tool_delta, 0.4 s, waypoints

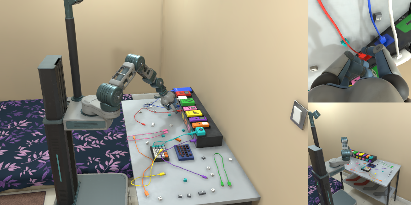R 168 1074 1954, 52 85 9, 83 -53 16, 0, tips 0 21 128, 20 0 158, 0 -19 96, -20 0 158. Base. Camera 1115, 1 46 89, 100 -2 0

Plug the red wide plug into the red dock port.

R500494500501499502500t500506493i500500501m500495502r500500500 B500500500
